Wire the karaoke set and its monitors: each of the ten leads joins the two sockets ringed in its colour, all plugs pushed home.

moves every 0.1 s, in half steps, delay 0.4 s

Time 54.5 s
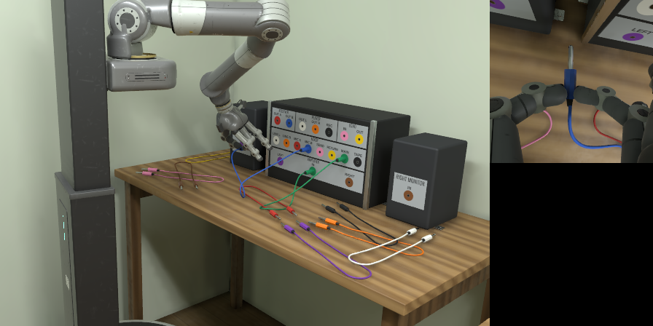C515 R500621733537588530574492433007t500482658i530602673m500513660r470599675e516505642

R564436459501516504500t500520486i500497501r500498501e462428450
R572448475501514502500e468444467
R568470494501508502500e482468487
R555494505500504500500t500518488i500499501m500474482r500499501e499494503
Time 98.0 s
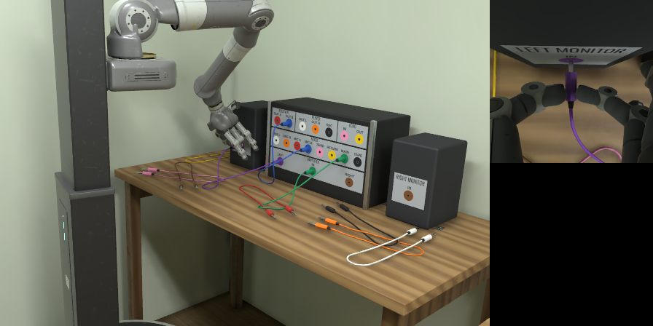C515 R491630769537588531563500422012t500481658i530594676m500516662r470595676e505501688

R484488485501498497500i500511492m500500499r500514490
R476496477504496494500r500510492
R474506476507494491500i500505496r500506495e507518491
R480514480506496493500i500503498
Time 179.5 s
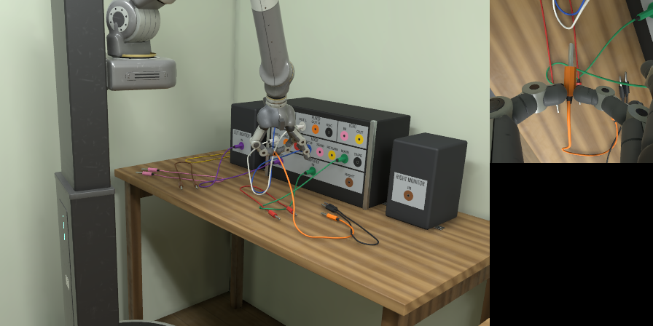C515 R523606659505594533597488519007t500482659i530594676m500512661r470594676e489450612

R483472579511534500500
R489484573510534498500
R494498564511534496500
R499508554511534496500
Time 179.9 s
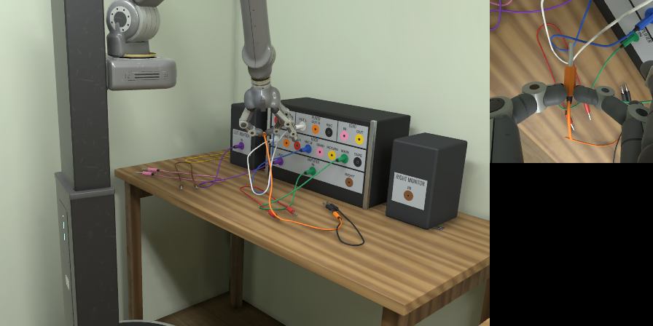C515 R515594681513593535599489493007t500482659i530594676m500512661r470594676e484440623

R504518545509534496500
R509528541509534495500
R512536538509534495500
R520544535509534495500
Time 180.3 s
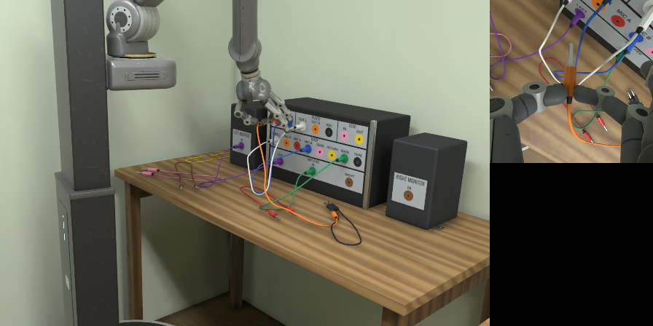C515 R513592696523590536594488469007t500482659i530594676m500512661r470594676e487442624

R529550538508534493500
R537552542506530493500e551592539
R542550544502522495500e540576543
R537546535501514497500e527562539
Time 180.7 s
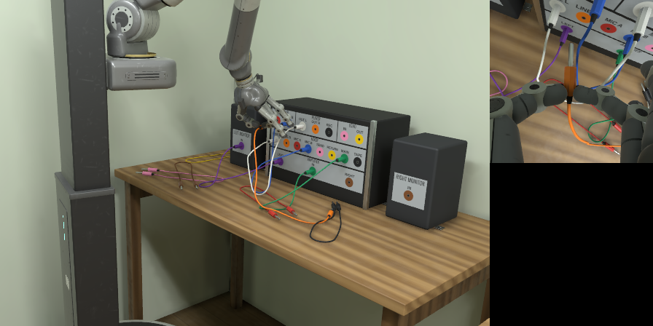C515 R515598705535587534582489444007t500482659i530594676m500512661r470594676e498456625

R524548523e521556526
R512538510499502498500e514542514
R503518503499500498500
R501504502t500520486i500498501m500469477
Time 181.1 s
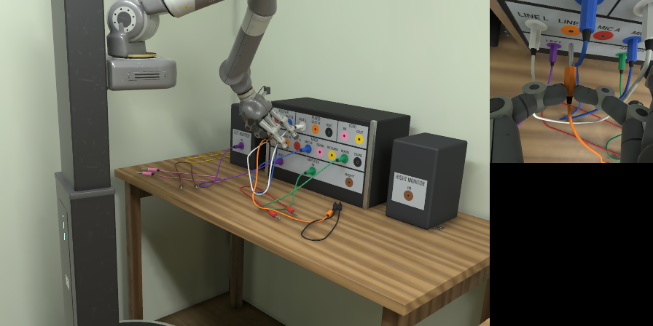C515 R523609714546584529567489427007t500482659i530594676m500512661r470594676e509475632

Rt500522485m500466474
hold
R503502503
R507502508
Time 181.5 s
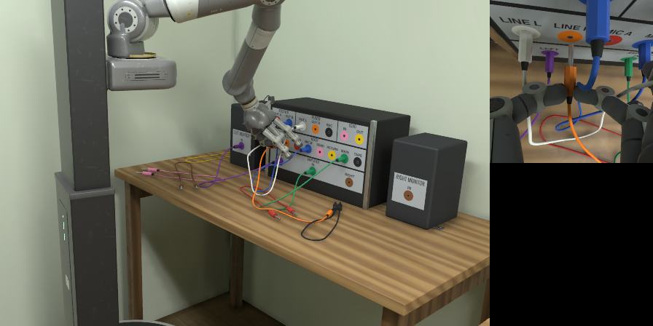C515 R526616717548583527564487425007t500482659i530596675m500512661r470594676e512484636

R511502511
R511500513
R511500511
hold
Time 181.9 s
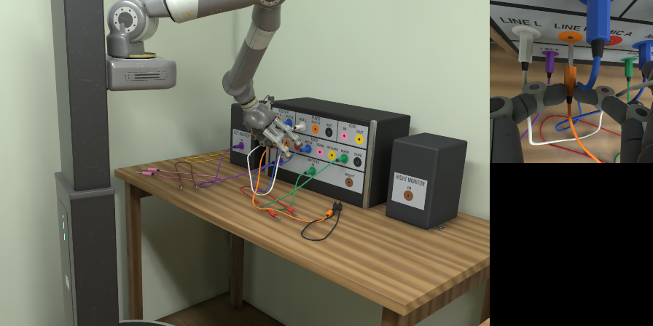C515 R527616717548583527564488425006t500482659i530596675m500512661r470594676e512484636

R507500506
hold
hold
hold
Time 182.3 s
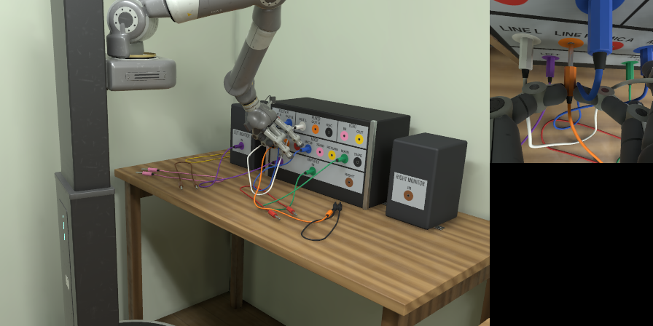C515 R528616719548583527564488424006t500482659i530595676m500512661r470594676e513484638

hold
R507496506500496500500
R509492507502494495500
R511494507510494486500
R510498509515492482500
R513496512511492485500
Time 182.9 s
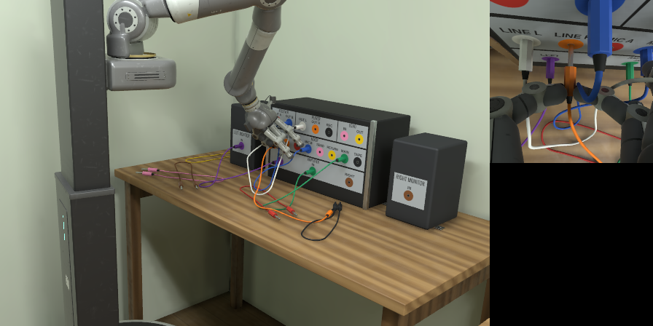C515 R528616719549583528563488424006t500482659i530595676m500512661r470594676e513485637

R516496513507494489500
R513496512
hold
hold
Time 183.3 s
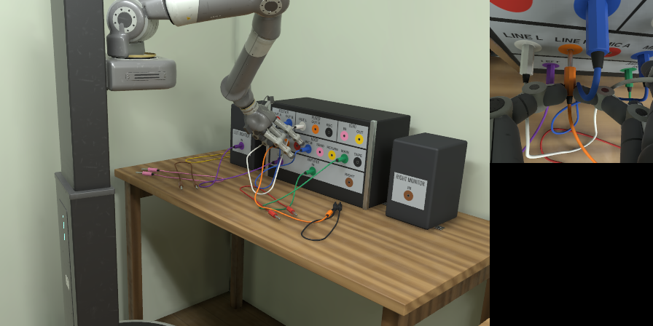C515 R529616720555576534564489424006t500483659i530595676m500512662r470594677e514491632

hold
hold
R515494511496496501500
R516494513493498503500
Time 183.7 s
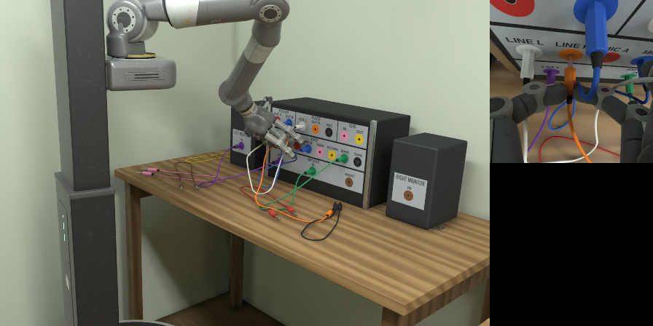C515 R530616720557573538564489424006t500483659i530595676m500512662r470594677e514495630

R514496514491498504500
R513498512491496505500
R512498510494494502500
R512500508497494497500
R514500508500494496500
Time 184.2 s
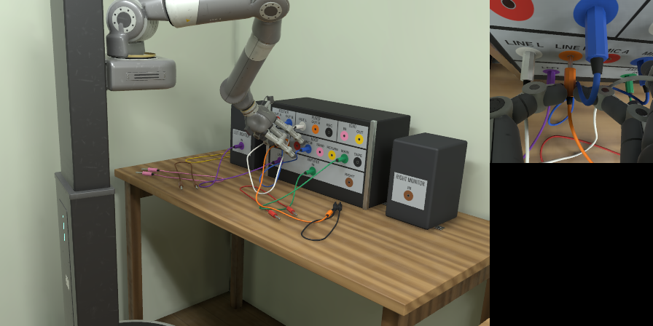C515 R530616721556575535563489423006t500483659i530595676m500512662r470594677e514492633

R513498506500492496500
hold
R512496508496496500500
hold
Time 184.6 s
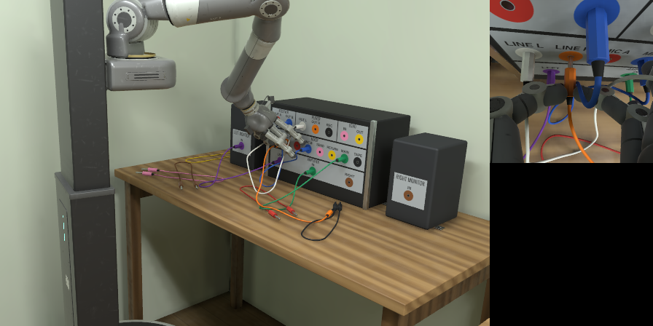C515 R530616721556575535563489423006t500483659i530595676m500512662r470594677e514492633

hold
R512498508496494500500
hold
hold
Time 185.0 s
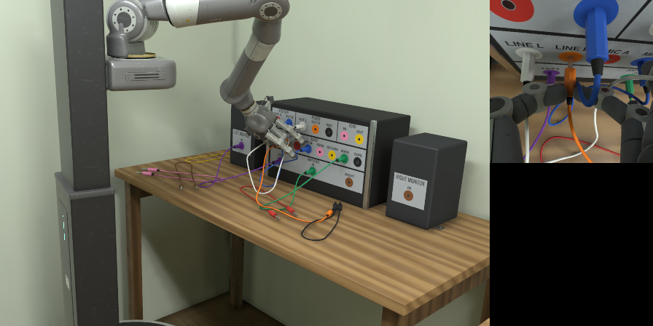C515 R530616721557574536563489423006t500483659i530595676m500512662r470594677e514493632

R501502502500500500500
hold
hold
R503500501
R500500500500500500500
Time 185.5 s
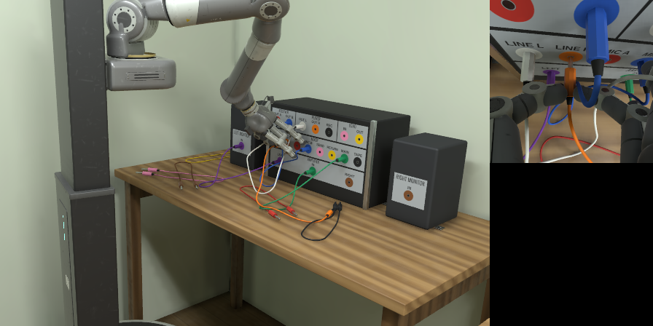C515 R530616721557574536563489423006t500483659i530595676m500512662r470594677e514494632

hold
hold
hold
Rt500523485
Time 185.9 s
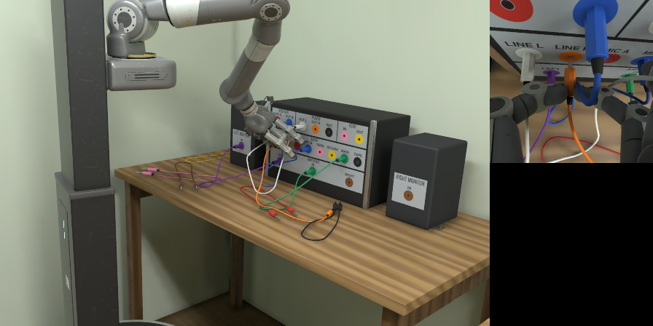C515 R530616721557574536562490422006t500483659i530595676m500512662r470594676e514494631

Rt500520487i500504499m500469477r500504498
Rt500511493i500516492m500483488r500515492
Rt500502497i500517490m500498496r500520489
Rt500499499i500519488m500504498r500522486
Rt500498499i500519486m500504498r500521484
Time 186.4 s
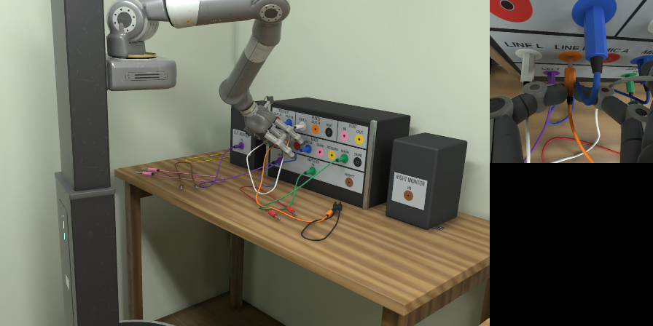C515 R530616721557574536562490422006t500483659i530596676m500512662r470595676e514494631

Ri500518484r500519484
Ri500513487m500502499r500508493
Ri500510490r500501500
R497494497496494500500i500508492r500497503
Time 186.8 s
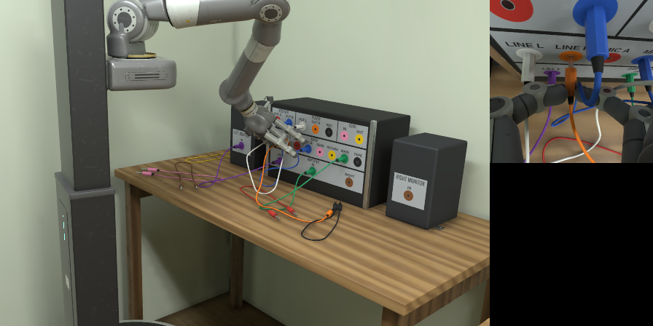C515 R530616721557574536562490422009t500483658i530619662m500515660r470619662e514494631

R490486491496492500500t500498500m500500501
R484490485503494497500t500499500i500496504
R480500482513496495500t500503499i500492508m500497499r500498501
R485510482515498494500t500505498i500492508m500493496r500495504
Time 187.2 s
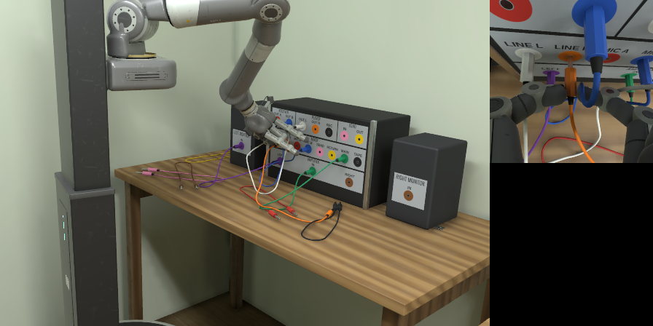C515 R530616721557574536562490423012t500482657i530629653m500517659r470627655e514494631

R487518488511498496500t500501500i500496503m500498499r500501499
R492516495t500498501i500499501m500502502r500503497
R497508497502500499500i500501499r500503497
R499502498r500505496
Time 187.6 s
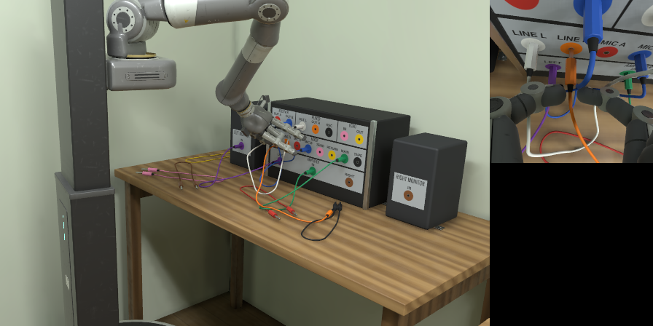C515 R527614718557571542565491425010t500482657i530626655m500516659r470621660e513494626

Rr500509492
Rr500509492
Rt500501500m500499500r500504496
Rt500505500m500495500
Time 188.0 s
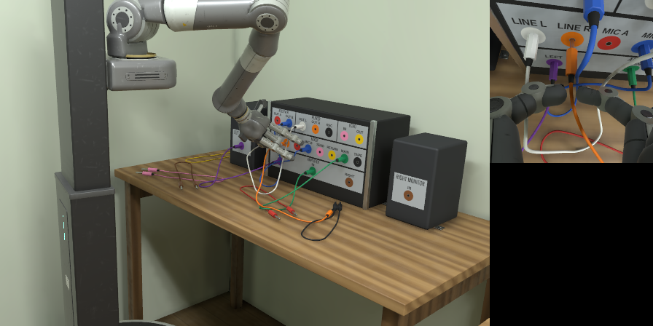C515 R525617716558568544566493425011t500482658i530625657m500516660r470617664e513500621

hold
Rt500504500m500495500
Rt500504500m500495500
Rm500495500
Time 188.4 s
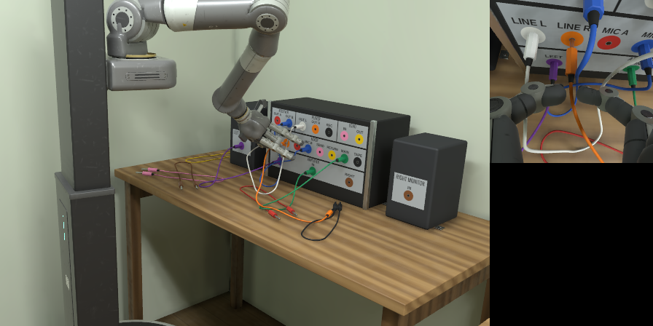C515 R525617716558568545566493425010t500482658i530625657m500516660r470623659e513501621

Rt500504500m500494499
Rt500505500m500494499
Rt500500499m500498498
Rt500509494i500496503m500485490r500502498
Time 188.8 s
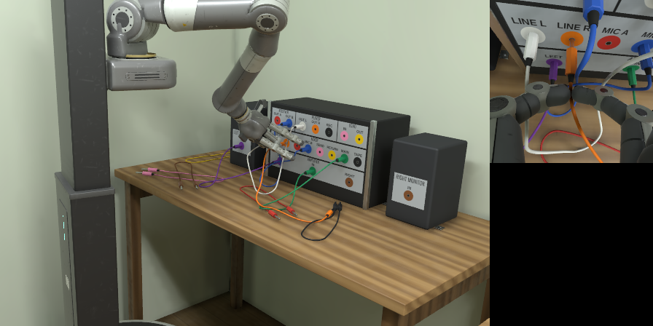C515 R525617716558568544566493425000t500487658i530625657m500510661r470620661e513500621

Rt500516489i500493506m500473481r500499501
Rt500521485i500493506m500467474r500495504
Ri500492506r500493505
R504498505i500492506r500493505
R510498509i500492506r500493505
R516498515i500492505r500492505
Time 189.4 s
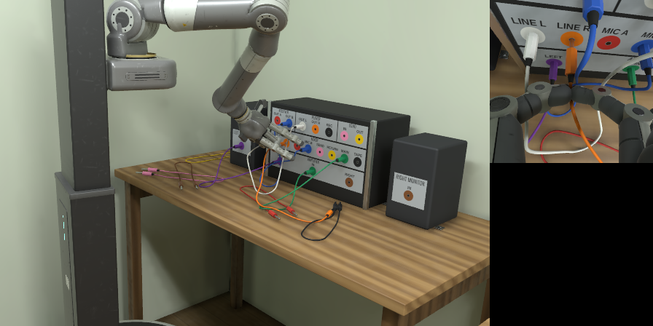C515 R525617716558568545566493425000t500489658i530620661m500508661r470618663e513500621

R522498519i500492505
R525498521t500519486i500492505r500495503
R527498522i500492505r500495502
R524498519r500496502
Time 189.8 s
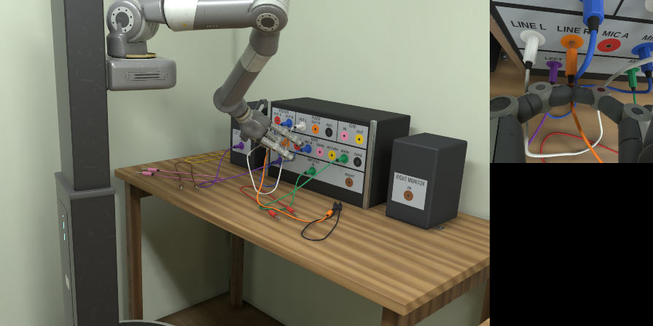C515 R527617718558568544566493425000t500489658i530609669m500508660r470608670e513500623

Ri500497501m500469476r500496502
Rr500495502
Ri500499500
Ri500497501r500496502
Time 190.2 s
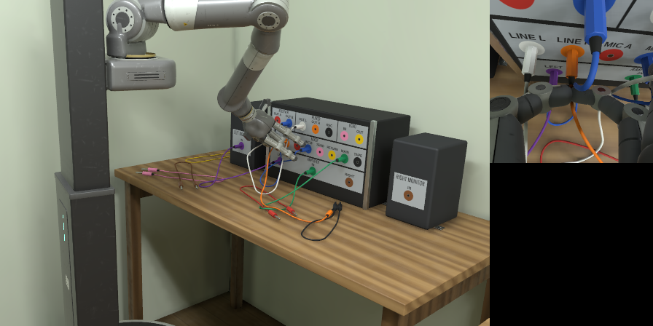C515 R529617720558569544566494425000t500490657i530601674m500508660r470602673e514499625

Ri500496502r500497501
hold
R514498510t500515490i500502499m500473480r500502499
R505498502t500503496i500515492m500489491r500514493
R500500500t500490501i500520488m500508499r500521488
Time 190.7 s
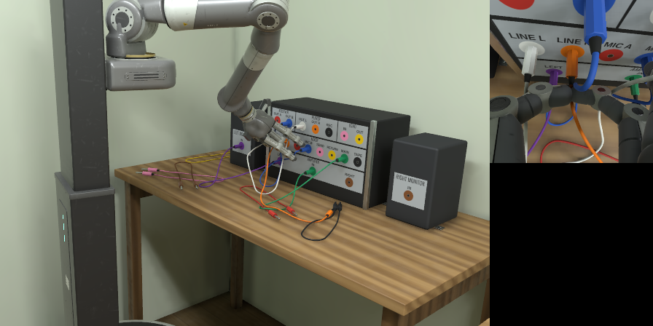C515 R529617720558569545566494425000t500490657i530597675m500508660r470597675e514499625

R497500499t500488501i500519488m500514500r500525483
R490498491t500487502i500515488m500515501r500515489
R477494479498500501500t500489501i500511491m500510501r500509493
R470490471499500503500t500492501m500503501e493494475
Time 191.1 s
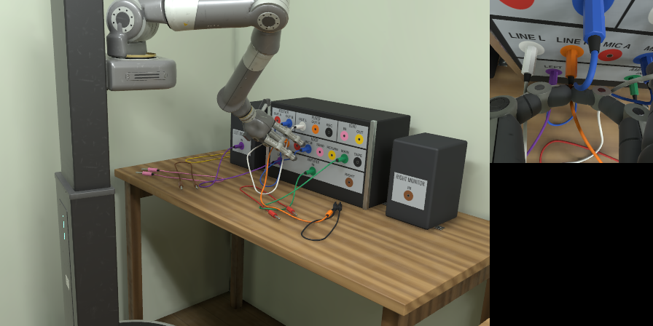C515 R529617720558568545566493425000t500487656i530608670m500509659r470608670e514500624

R467488468499500503500e491494471
R463486465497500503500t500501500m500499500
R462484461495500504500t500503500m500499500
R462480455494498507500
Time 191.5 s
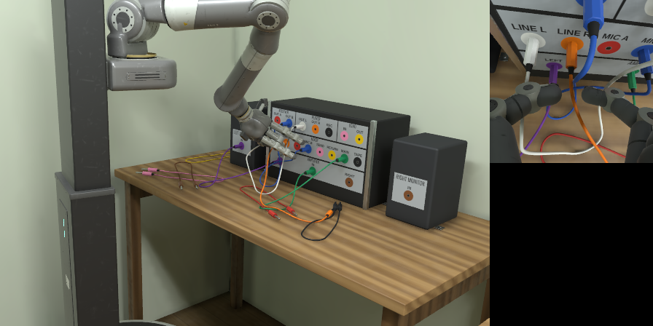C515 R525616717558569544566493425025t500475658i530623658m500523660r470624658e513499623

R459474449493498509500t500502500
R458470445492496512500
R463472448492496512500t500501500
R477482468495498508500
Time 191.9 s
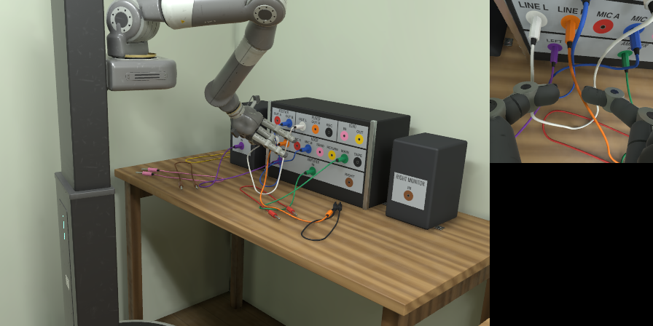C515 R516612707555572542566493426024t500475658i530625657m500522660r470623658e510493615

R492494490
hold
hold
R503500497
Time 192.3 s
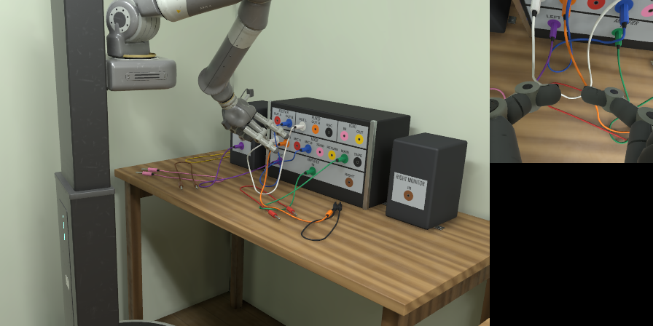C515 R508606696549578540569494427023t500476658i530625657m500522660r470623658e505479610

R511506479498498501500
R522512457495496504500
R531516435494496507500
R537518418494494507500
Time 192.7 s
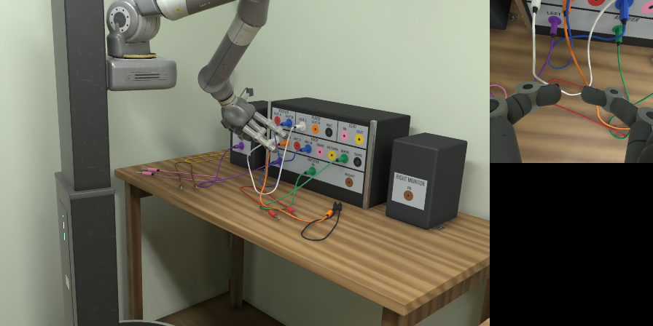C515 R508606696548578539569494427023t500476658i530625657m500522660r470623658e505479610

R542518412494492507500
R542518412492492507500e463472458
R542518412491492505500
R542516412491492505500
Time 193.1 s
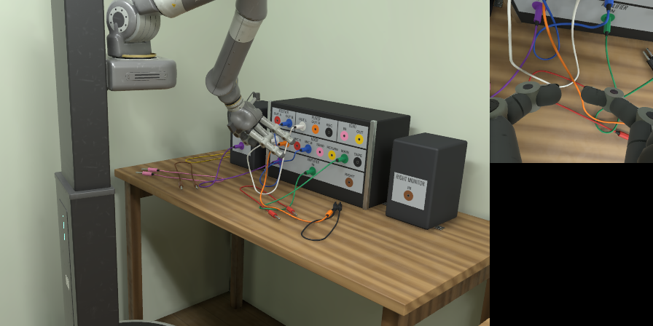C515 R514609685545581538571494430023t500476658i530625657m500522660r470623658e501474605

R541516410491492505500
R543516409493494505500
R542514412493494505500
R539514411491492505500
